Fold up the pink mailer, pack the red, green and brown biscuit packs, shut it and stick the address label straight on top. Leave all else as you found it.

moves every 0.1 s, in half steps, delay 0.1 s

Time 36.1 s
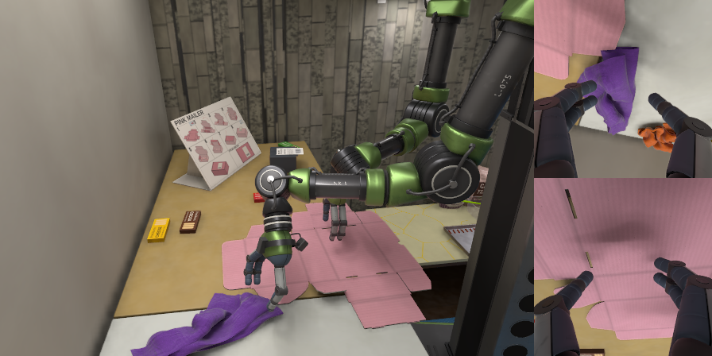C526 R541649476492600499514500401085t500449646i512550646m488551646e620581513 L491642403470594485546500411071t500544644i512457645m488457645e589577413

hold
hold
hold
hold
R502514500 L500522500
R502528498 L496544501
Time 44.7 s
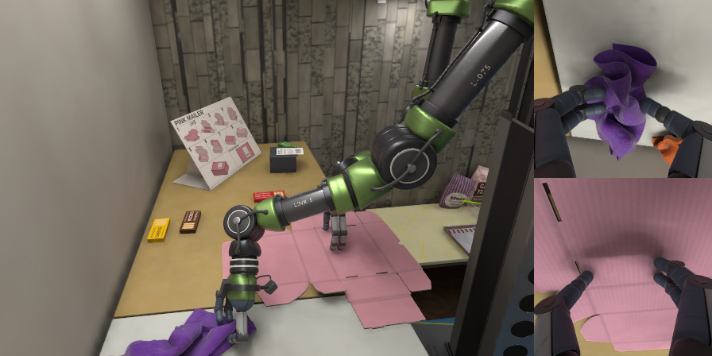C526 R541657475492600497514499401085t500449646i512550647m488551646e618581511 L472658391468594488535500406043t500531629i512471631m488471631e567567411

Ri500513499
hold
hold
hold
Ri500513500
Rt500497501
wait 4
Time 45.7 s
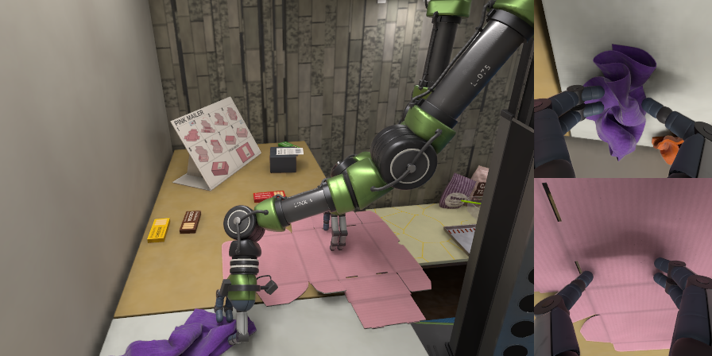C526 R541657475492600498514499401085t500449646i512550646m488551646e618581511 L472658391468594488535500406046t500532629i512469631m488469631e567568411

hold
Ri500513500
R506514501 L490470500499500506500
R506500501i500513500 L498464502499500504500
R506486501i500513500 L510452502500500502500
R506472501i500510500 L518434504
R504460501t500508500i500492501m500494500 L523416507
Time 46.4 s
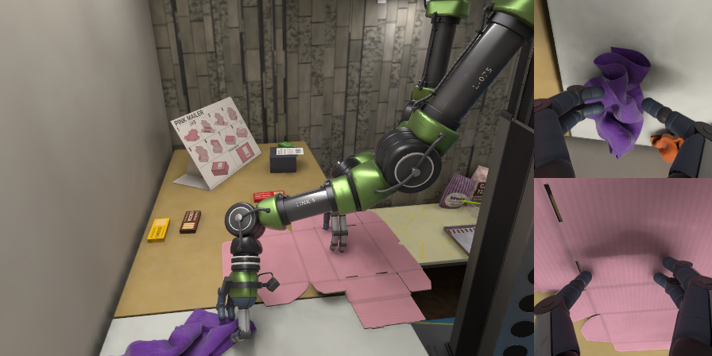C526 R541656475492600498514500401093t500446646i512562646m488551646e619581512 L474656391470595488535499406046t500532629i512469631m488469631e569569411

R504458501t500520499i500479501m500485500 L531412510
R504468501t500501500i500496500m500501501 L536424513
R504482499i500497499m500505500 L540446514
Rt500490500i500500499m500508500 L534470511
hold
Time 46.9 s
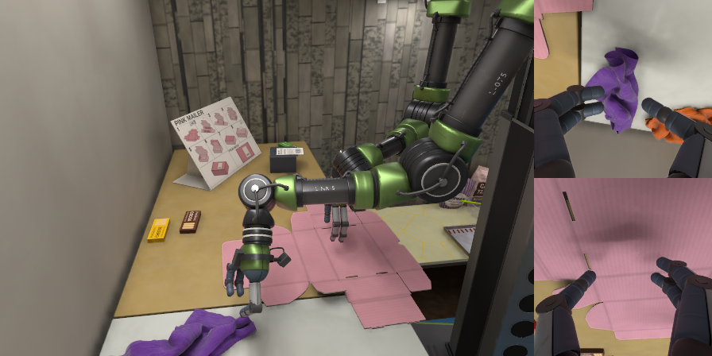C526 R541649475491600499514500401083t500451646i512553647m488548647e620581512 L480641393467594488535500406046t500532629i512469631m488469631e582575411

Ri500498500
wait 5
L504502501
hold
R504502501
hold
hold
L527502510505504497500t500494500i500506500m500506500
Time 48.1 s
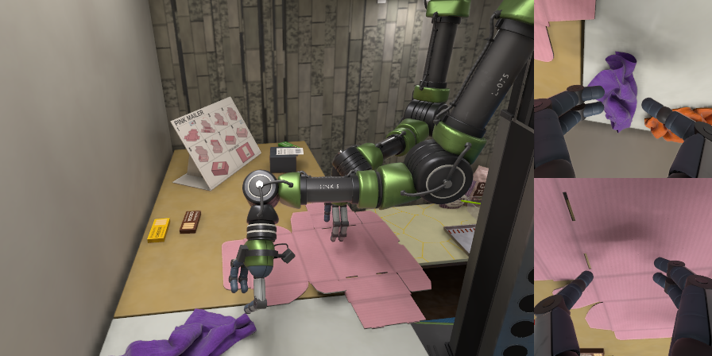C526 R541649475491600499514500401084t500449646i512550647m488550647e620581513 L481640394467594488535500406046t500532629i512469631m488469631e585576411

R502502500 L553504521512508492500t500488500i500512500m500512500
L583506533519512488500t500488500i500512500m500512500
L604508542525516487500t500497499i500502499m500502499
L617508546528518485500t500492496i500506497m500507497
L623508549528518483500t500498499i500502499m500502499
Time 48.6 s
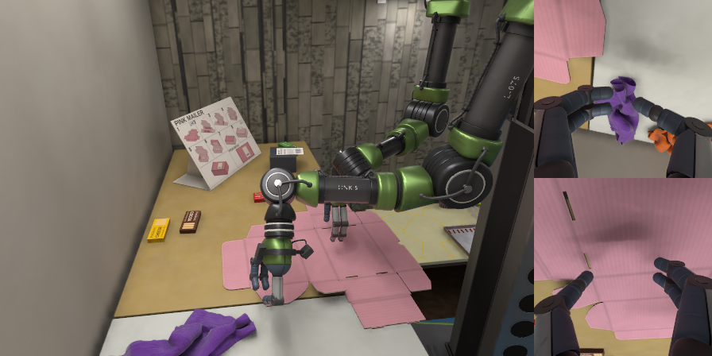C526 R541649475491600499514500401084t500449646i512550647m488550647e620581513 L494641399473596500528508404026t500522629i512479630m488479630e594579410

L622508551528518481500t500492497i500507498m500507498
L622510551528518481500t500489494i500510497m500509497
L622510551530518482500t500500501i500500501m500500501
L620510551530518484500t500505504
L607508544526516485500i500494503m500495503
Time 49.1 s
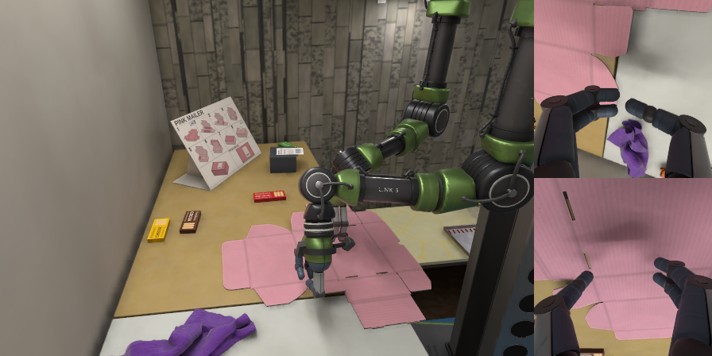C526 R541649475491600499514500401084t500449646i512550647m488550647e620581512 L519642410486597522518524405010t500513625i512486628m488486628e613581409

L590508537521514488500
L558506524514508493500
L532504513
hold
hold
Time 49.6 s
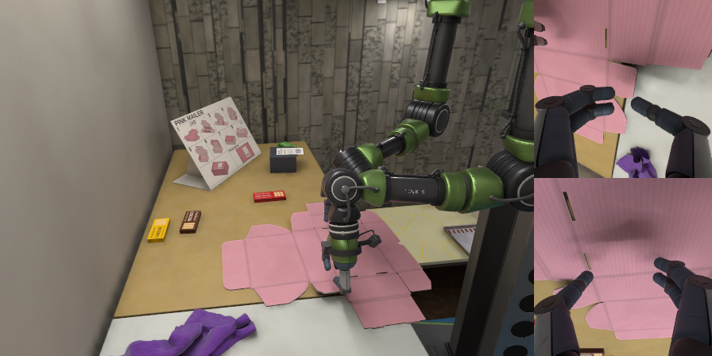C526 R541649475491600499514500401084t500449646i512550647m488550647e620581512 L533643416494594533513534407019t500519629i512482630m488482631e625581408

hold
hold
R504502501 L502502500
R502502502 L497502504500502500500 B499500502
R497502505500502500500 L493502505 B497499504
R493500507 L486502507500504500500 B495499505
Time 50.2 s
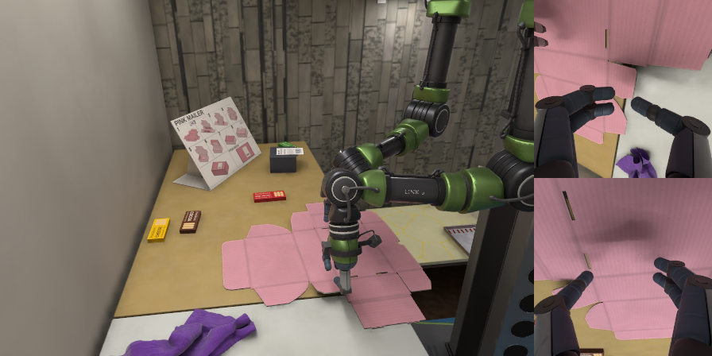C526 R541649475491600499515500401084t500449646i512550647m488550647e620581512 L533643416495594534513534407019t500519629i512482630m488482631e625581408

R490500510500504500500 L483502511 B493498507
R487500512500504500500 L478500516500504500500 B491498509
R483502515500506500500 L472500519500504500500 B490497511
R480502518500506500500 L465500519500506500500 B489497512
R476502520500508500500 L461502521500508500500 B488497513
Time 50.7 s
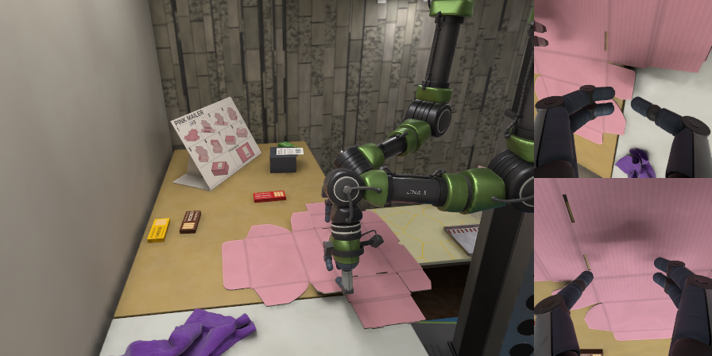C526 R542649475491600499515500401084t500449646i512550647m488550647e621581512 L534643415495594534514534407019t500519629i512482630m488482631e626581409

R473502521500508500500 L456502524500508500500 B487497514
R471500523500508500500 L454502525500508500500 B486496516
R469500524500508502500 L452500527500508500500 B485496517
R468500526500508502500 L449500528500508502500 B484496517
R466500526500510502500 L447500530500510502500 B484496517
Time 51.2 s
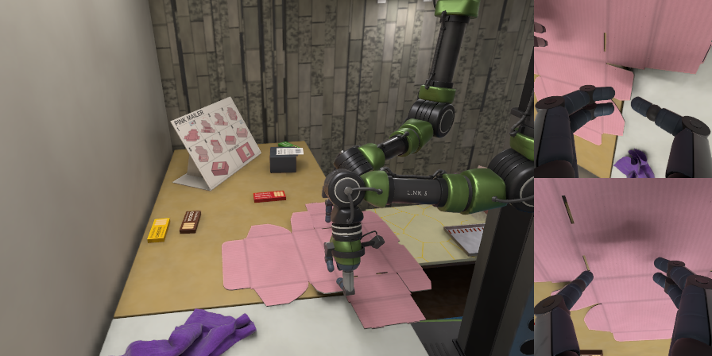C526 R542649475492600498515500401084t500449646i512550647m488550647e622580510 L535643415495594534514534407019t500519629i512482630m488482631e626581409

R466500528500510500500 L447502530500510500500 B484496518
R466500528500510500500 L445500532500510500500 B484496518
R466502528502508500500 L445500532500508500500 B484496517
R466502526502508500500 L447500530500508500500 B484496517
R468502526500508500500 L449500528500508502500 B485496517
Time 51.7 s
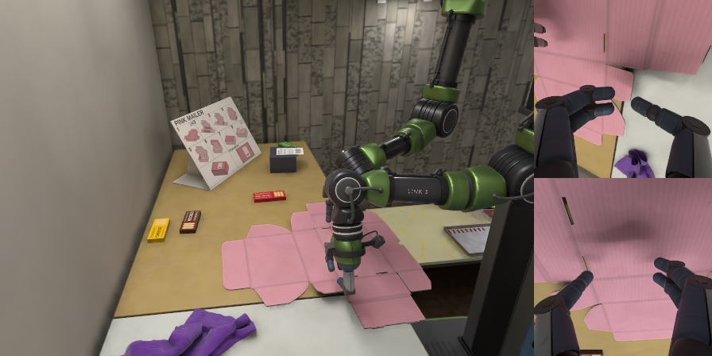C526 R543649475492600499515500401084t500449646i512550647m488550647e624580509 L535643415495594534514534407019t500519629i512482630m488482631e627580410

R469500524500508500500 L454500527502508502500 B486496516
R471500523500508502500 L454500525502508500500 B487496515
R473500523500508502500 L456500524500508500500 B487497513
R476500520500508500500 L461500523500508500500 B488497512
R478500518500506500500 L467500520 B490498511
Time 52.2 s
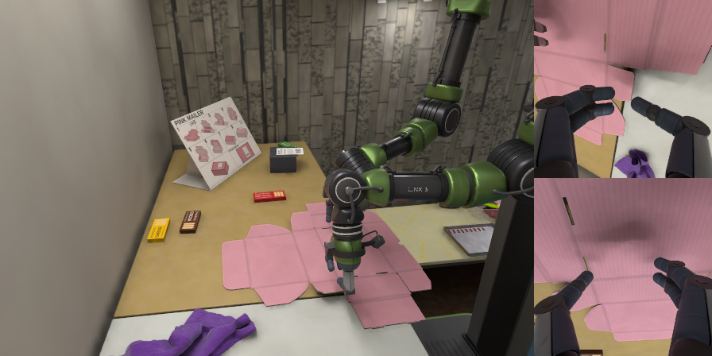C526 R543649475491600498515500401084t500449646i512550647m488550647e625579508 L535643415495594534514534407019t500519629i512482630m488482631e627577412

R483500515500506500500 L472500517500504500500 B492498510
R485504513 L475502513500504500500 B492498509
R486504507502504500500 L478504508 B492498507
R490502500 L485504501 B493499506
L492504498
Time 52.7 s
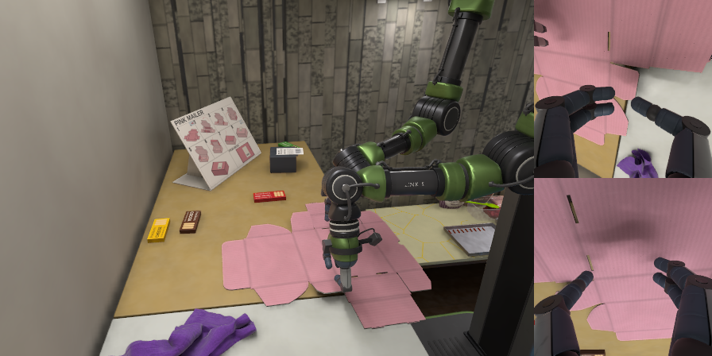C526 R542649476492600498514499401084t500449646i512550647m488550647e624578507 L534643417495594534514534407019t500519629i512482630m488482631e624574413

hold
R500502498
R500502500
hold
hold
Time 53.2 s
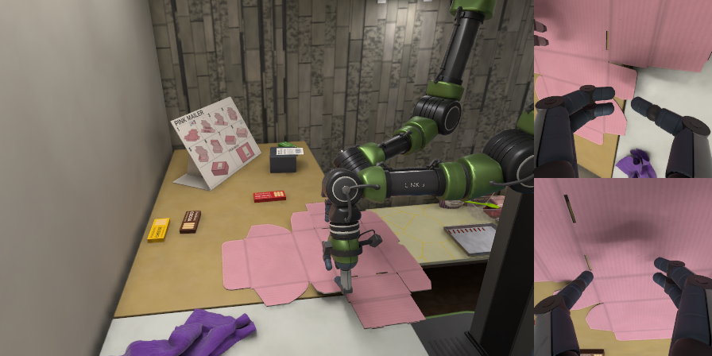C526 R542649476491600499514500401084t500449646i512550647m488550647e623577506 L534643416495594534514534407019t500519629i512482630m488482631e623573413

hold
R502506498 L503516496504500501500 B500500500
R500514498 L503530496508500502500
R498520498 L501544494512502502500
R499520496 L501544494512502502500
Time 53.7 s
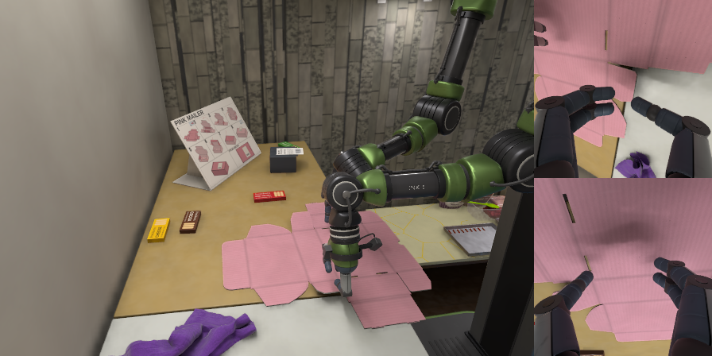C526 R542650476491600499514500401084t500449646i512550647m488550647e623577506 L533646416495593536514536408019t500519629i512482630m488482631e623573412

L503532495
hold
L504506499
hold
hold
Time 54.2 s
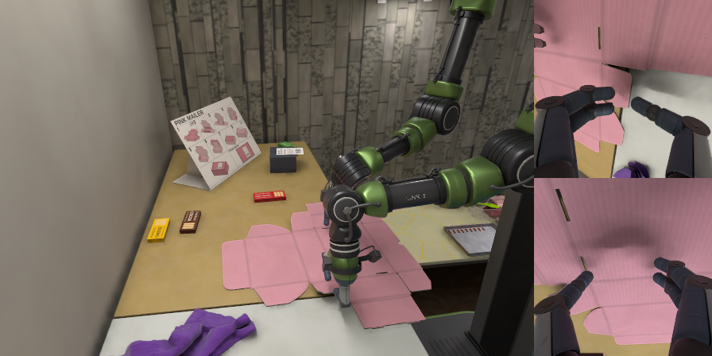C526 R541653475491600499514500401084t500449646i512550647m488550647e622577505 L533651416495591540513541409019t500519629i512482630m488482631e622573411

R502502498
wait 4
R503498496 L505500497
hold
hold
hold
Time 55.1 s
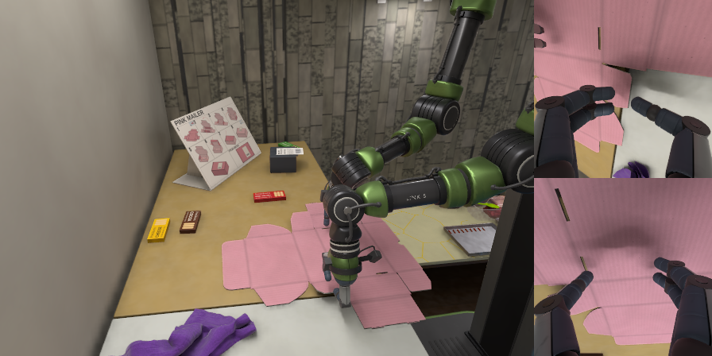C526 R541653475491600499514500401084t500449646i512550647m488550647e621577505 L533651415494591540513540409019t500519629i512482630m488482631e622573411

hold
R504512499500502500500 L505508497504500501500
R505524497 L505518497508500502500
R505530497 L503530496512500502500
R505528497 L502536498516500503500
R504526499 L502534509514500503500
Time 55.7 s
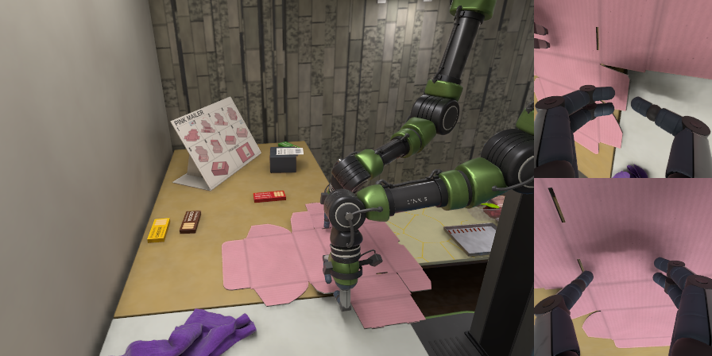C526 R541655475492600499513500401084t500449646i512550647m488550647e621576505 L533653415494590543512543411019t500519629i512482630m488482631e622573411

R504522499 L502528519512500502500
R504522501 L500518529
Ri500501501 L497508534
L496494530
L497480524502500502500
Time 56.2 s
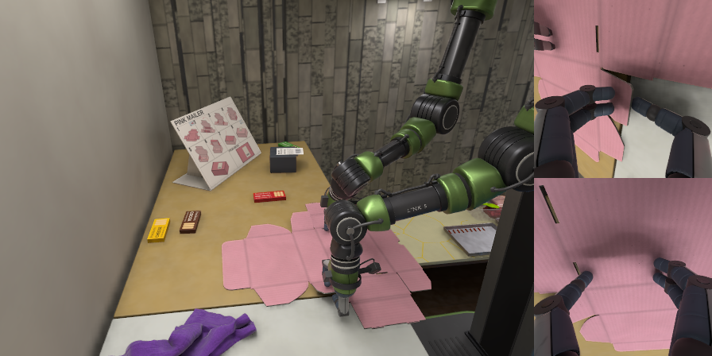C526 R541657474491600498514499401084t500448645i512550646m488550647e620576504 L533658419493587550512550414019t500519629i512482630m488482631e619571410

Ri500502502 L498466520501500504500
L499458524501500506500
L497456534498500508500
Ri500503502 L496458542498500508500
L494466550
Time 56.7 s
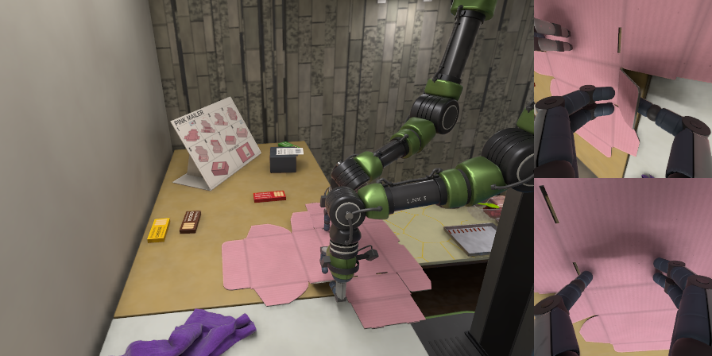C526 R541657474492600498514499401084t500448645i512549646m488550647e619576504 L532652425490586550510550414020t500519630i512482630m488482631e623573412

L494474558499500504500
L492486562
Ri500504502 L491498564500500498500
L491510564503500495500
L492522560504500493500
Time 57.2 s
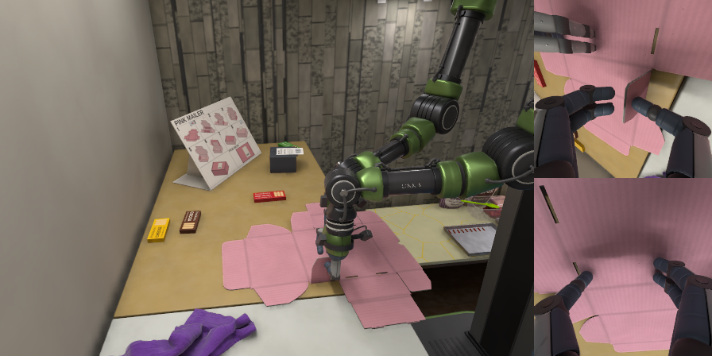C526 R541657474492600498514499401084t500448645i512549646m488550647e619576504 L530647437488587549509550414020t500520630i512482630m488482631e623573416

Ri500505502 L494530552
L498536542501500494500
L498538532
Rt500501501 L501536523501500496500
Ri500506501 L501528515
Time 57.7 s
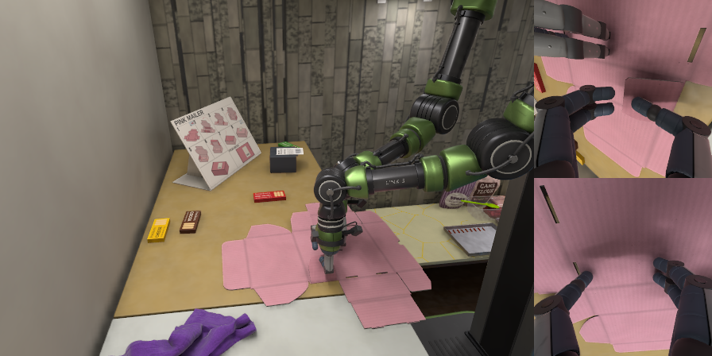C526 R541657474492600497514498401084t500448645i512549647m488550647e620576504 L529652447492586550511550414020t500519629i512482630m488482631e616570420

L503520507500500498500
L502512502
Ri500506501 L506502499
L522476494
L543446490
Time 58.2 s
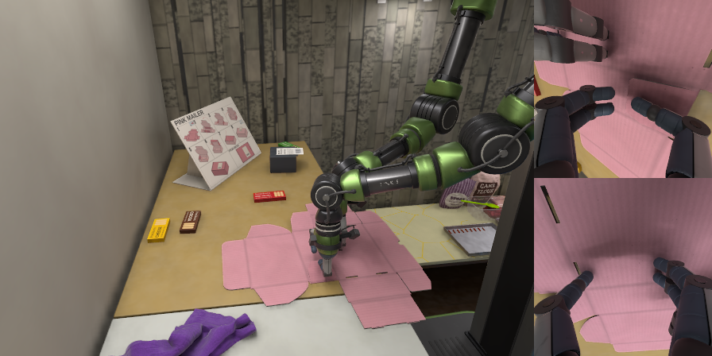C526 R541657475492600497514499401084t500449646i512550647m488550647e619576504 L529656449493586550512550414019t500519629i512482630m488482631e613568421

Ri500507501 L567438471498504502500
L586450448493508505500
Rt500500499i500507500 L597472426491514506500
L603486415488516508500
L606494422483524513500
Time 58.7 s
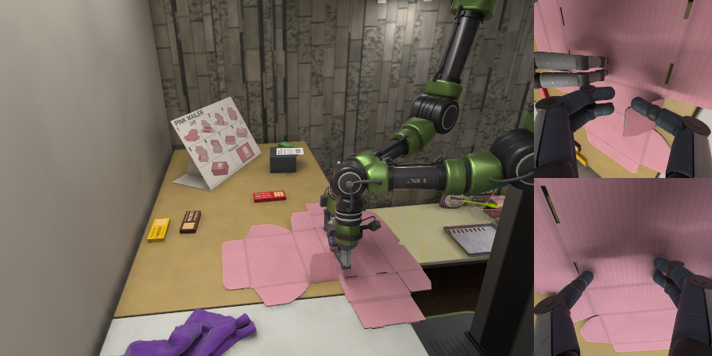C526 R541657475492600497514499401084t500449646i512550647m488550647e619576504 L541647443493588547508548413019t500519629i512482630m488482631e631576417

L608498438476534518500
Rt500500501i500507501 L608500459467546524500
L605500474461552529500
Ri500508501 L603500484459556530500
L602502490459558532500
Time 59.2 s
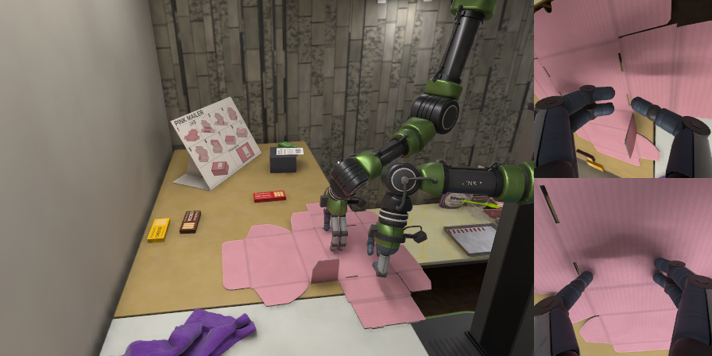C526 R541657475492600497514498401084t500449645i512550646m488550647e619576504 L562646431490594533480531407019t500519629i512482630m488482631e659581413

Rt500499501 L592508509457560532500
L577516532457560532500
L565522554457558532500
L555528568459558532500
L554530576459558532500
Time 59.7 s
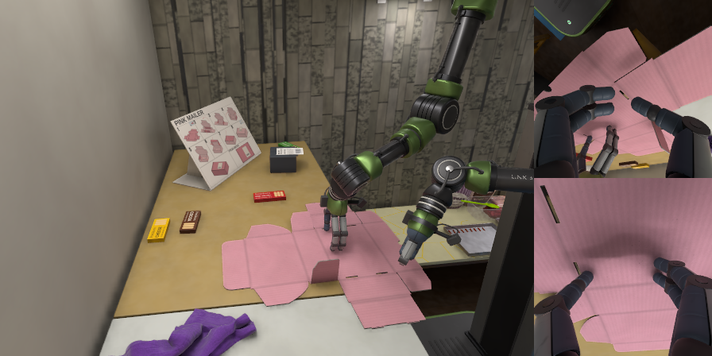C526 R541657475492600498514499401084t500449646i512550646m488550647e619576504 L579647432479597512444498417019t500519629i512482630m488482631e681579402

Ri500509501 L553530578459560532500
L553530578459560532500
L553532578459560530500
L543550568459558530500
Rt500499500 L528574551461556529500
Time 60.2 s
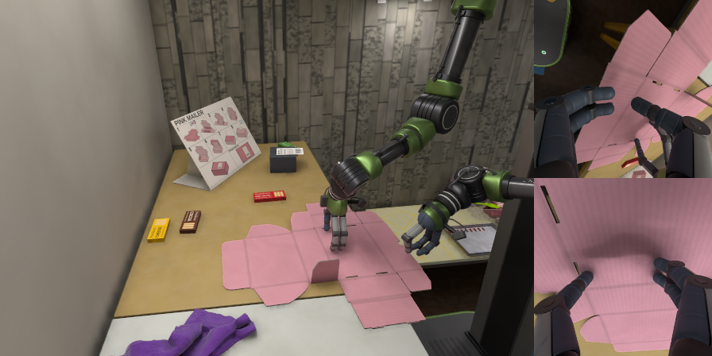C526 R541657475492600498514499401084t500449646i512550647m488550647e619576504 L590653448456590494420458457019t500519629i512482630m488482631e675578392

L507570528471544523500
Ri500510501 L487548512
L473520501
L466506495498504500500
Ri500510500 L473494494
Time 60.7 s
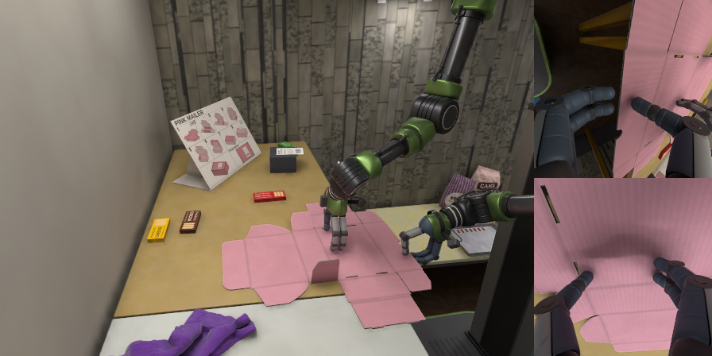C526 R541657475492600497514499401084t500449646i512550647m488550647e619576504 L591663455442581492420441488019t500519629i512482630m488482631e669580396

R504524499t500498500 L483484494501500494500
L491472496502500490500
R504526499i500511500 L493460496503500484500
L484452497503500484500
L476446495503500484500i500502499m500502499
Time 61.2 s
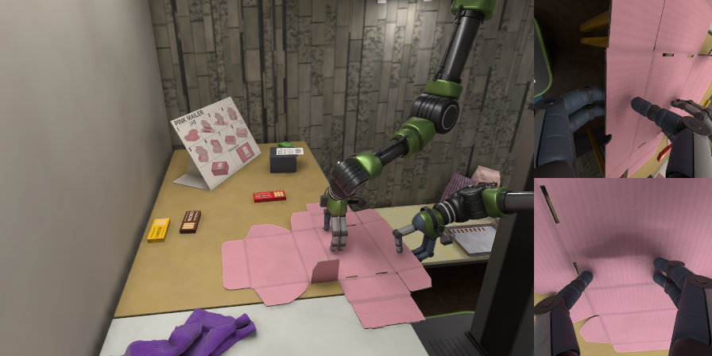C526 R541657474492600497514498401084t500448646i512550647m488550647e619576504 L587659454446584493417445488021t500519629i512480631m488480631e671579395

R506526501 L464446495503500486500
L456448495502500488500i500504498m500504498
L446456493502500490500i500505498
Ri500512500 L438464492502500492500m500505497
L431476490i500506498
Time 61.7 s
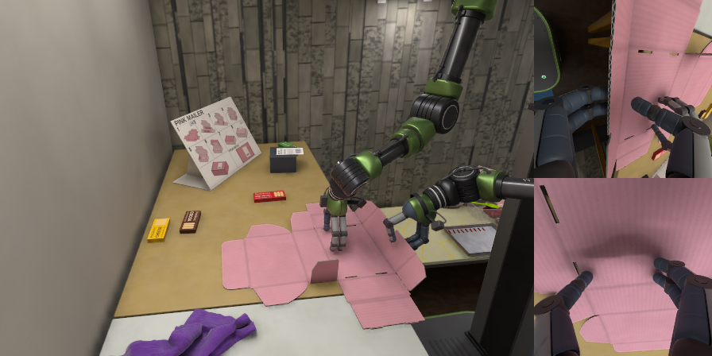C526 R541657474492600497513498401085t500448645i512550647m488550647e619576504 L580649453454589494412454488022t500519629i512479631m488479632e675579395

L429488490500500502500m500505498
L429502490499500506500m500505498
L431514488498500508500i500505498
L435526489498500510500i500505498
L441536490498500510500m500503499
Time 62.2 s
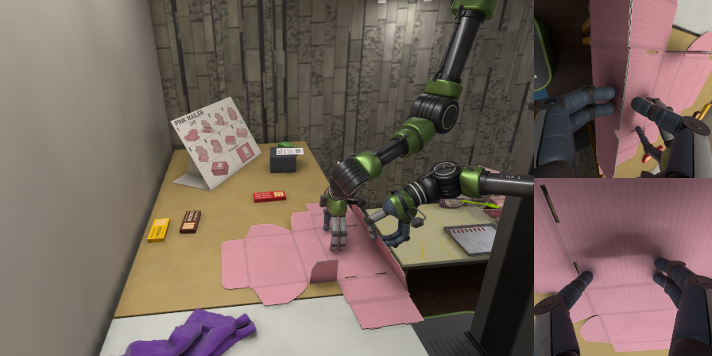C526 R541657474492600497513499401085t500449645i512551646m488550647e619576504 L567646451454589494412454488019t500519629i512482631m488483630e673580402

L451544492498500510500m500502500
L460548494500500508500i500502500
L470548496501500506500m500499502
Ri500508500 L478548498i500498503m500497504
Ri500506500 L484544499i500496505m500495506
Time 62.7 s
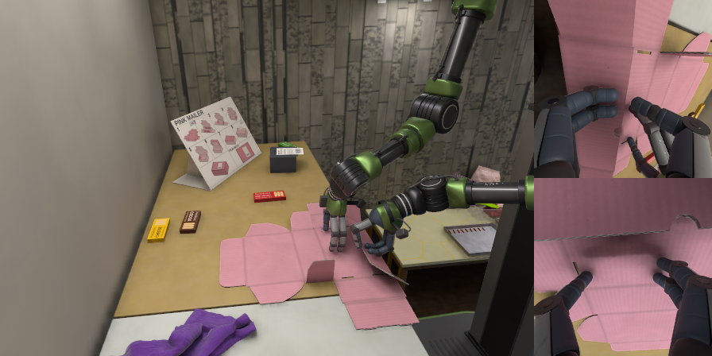C526 R541657474491600497513499401088t500447645i512555646m488550647e618575503 L557652450449586493415448488014t500519629i512488626m488488625e668581408

Rt500501500i500504500 L488542498i500493507m500492509
Rt500502501i500502501 L488538498i500491508m500489512
Ri500500501 L488536498i500489509m500486513
Rt500503501i500499501 L492522498i500486510m500483514
Rt500504500i500498501 L500504500i500484512m500481515
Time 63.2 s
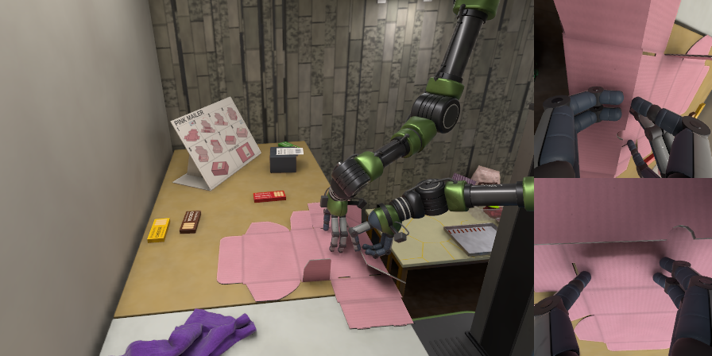C526 R541657474490600498513499401091t500446645i512557646m488550647e618575503 L557654450448585494415448489010t500519629i512492622m488492621e667581409

Ri500496501 L502498500498498500500i500482512m500479516
Rt500505501i500495502 Li500480513m500479515
Ri500493502 Li500482511m500479512
Rt500506501i500492502 Li500484509m500480511
Ri500490502 Li500485508m500480509
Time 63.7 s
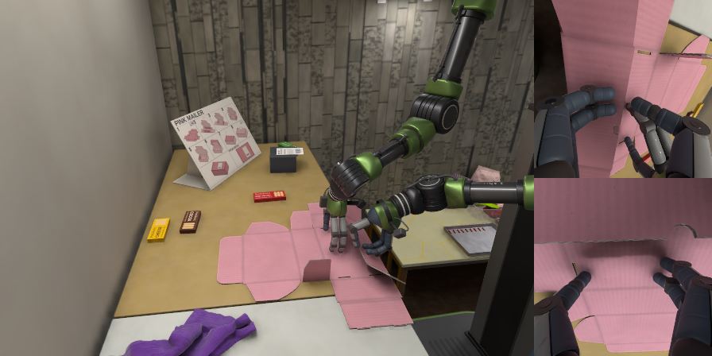C526 R541657474492600498513499401091t500446645i512558646m488550647e619576503 L556651450449586494415448488018t500519629i512482630m488485629e668581408

Rt500507501i500489503
R507524504i500487503 L509518498
Ri500486503 L522500500499498496500i500488506
Rt500508501i500485502 L540484502500498492500i500489505
R507524504502500500500i500483502 L556472505500500490500i500493502m500489504
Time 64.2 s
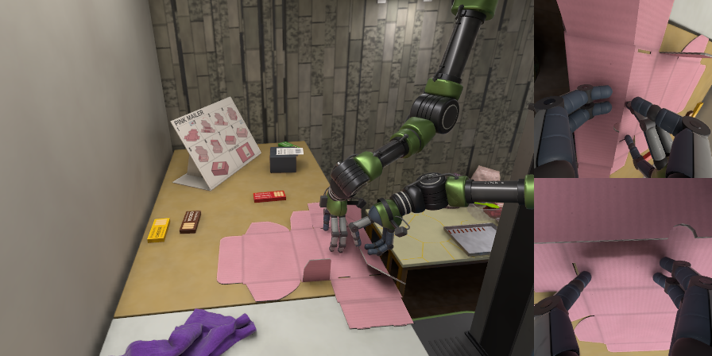C526 R541657474491600498513499401091t500446645i512557646m488550647e619576504 L557650450449586494415448488023t500519629i512478634m488479633e668581407

Rt500509501i500482502 L571474504502500490500i500504497m500496501
Ri500481502 L583498494502500490500i500511494m500502499
Rt500510501i500479501 L588518487i500512494m500510496
Ri500478501 L582520490m500513494
Rt500511501i500477501 L570512498m500512494
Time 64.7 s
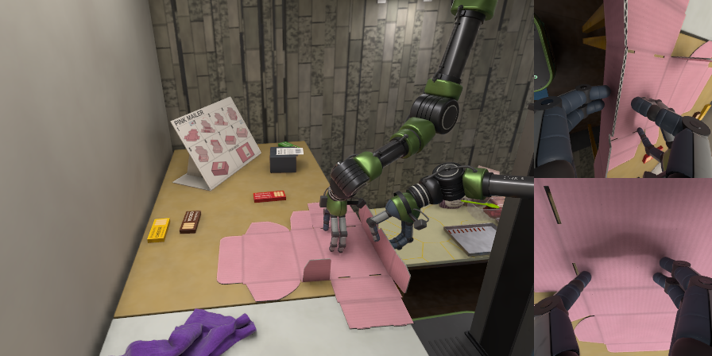C526 R541657474491600498513499401090t500446645i512557646m488550647e619576504 L571647450455589494412455487027t500519629i512478633m488470637e675579400

Ri500476501 L553504503
Ri500475501 L542492504
Rt500512502i500474501 L536466505
Ri500474500 L539448498503496496500
Rt500513501i500473500 L548448477510480490500
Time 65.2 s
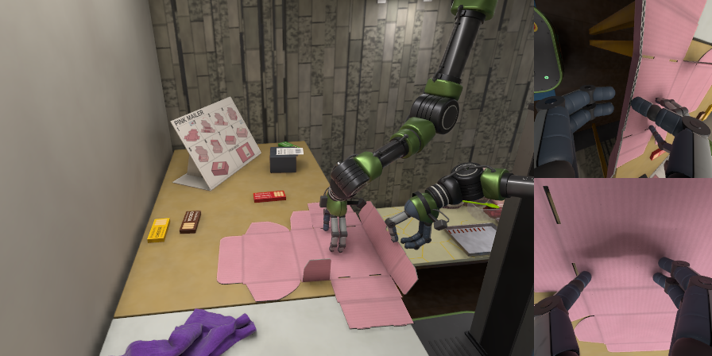C526 R541657474491600498513499401090t500446645i512556646m488550647e619576504 L581647450455589494412455487020t500519629i512482631m488481631e678578392

Ri500475500 L551466449520462482500
L546496415528446473500
Rt500512501 L536524391533438470500
Ri500479500 L525546378533436468500
L516558381533436470500
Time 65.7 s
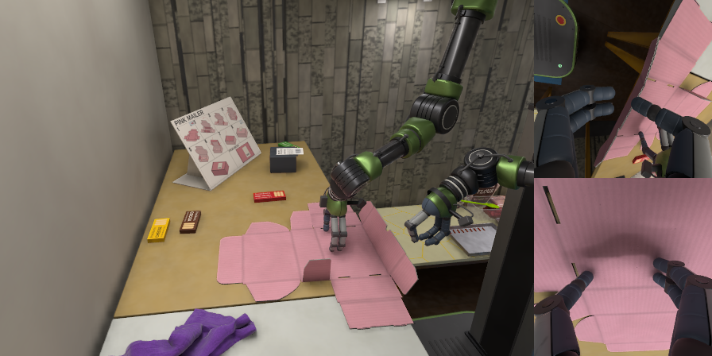C526 R541657474491600498513499401084t500449646i512549646m488550647e619576504 L591641439468595497414470460020t500519629i512482631m488482631e686574387

Ri500480501 L504564399528444473500
Rt500510501i500481501 L495558423522456480500
L491542453515472489500
hold
Rt500509500i500482501
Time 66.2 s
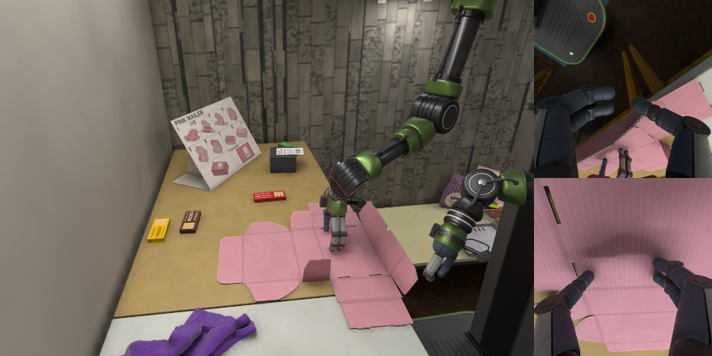C526 R541657474491600498513499401082t500450646i512548647m488550647e619576504 L592652420485599507431495428020t500519629i512482631m488482631e694575401

Rt500508500
Ri500483501
hold
Rt500507501i500484501
Rt500506501
Ri500485501 L500506500
Rt500505501
Ri500486501
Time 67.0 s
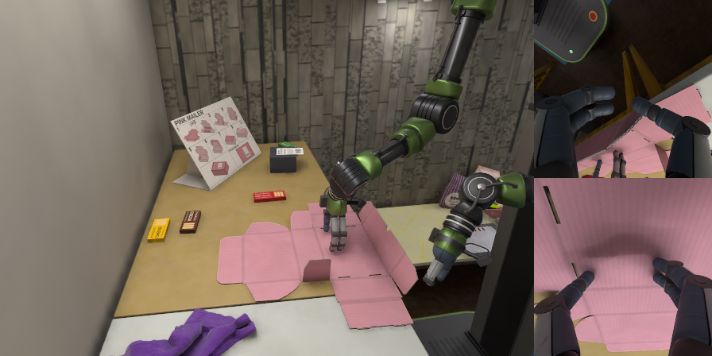C526 R541657474491600497513498401081t500450646i512548647m488550647e619576504 L592653419485599508433496426020t500519629i512482631m488482631e694575402

hold
Rt500504500i500487501
Ri500488501
Rt500503500
R509522506t500503501i500489501
R509514506
R511512506504498501500i500490501 L505504503500498500500
R514512509504496501500t500502501 L514504511500496500500
R518512512502492500500i500491501 L527502520500492500500
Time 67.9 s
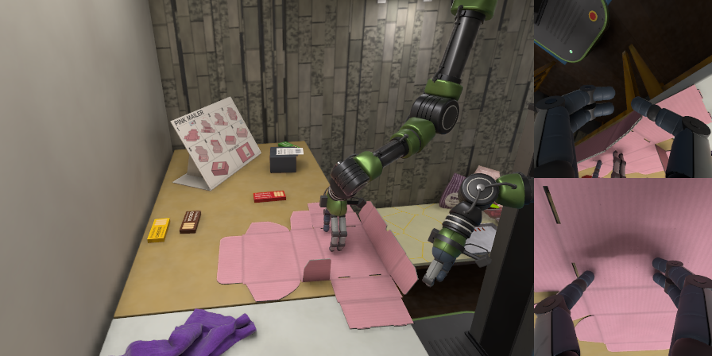C526 R541657474491600497513499401081t500450646i512548647m488550647e619576504 L592653420485599508433496426020t500519629i512482631m488482631e694575402

R523512515502488500500t500501500 L536502526500490500500
R524512513502488500500i500493501 L537502528500490500500
R524512513502490500500t500499500 L533502527500490500500
R517518508502492500500i500496501 L525502519
R513524507t500499500i500497501
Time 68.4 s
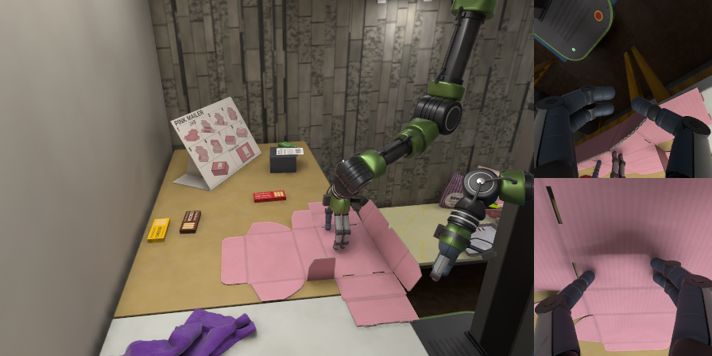C526 R543657476491600497519498402080t500451646i512545647m488550647e623578507 L597653424485599507437496422020t500519629i512482631m488482631e693574396

R511528504t500498500i500499501 L507504504
Ri500500501
Rt500498500i500501501
Rt500497500i500502501
Ri500503501
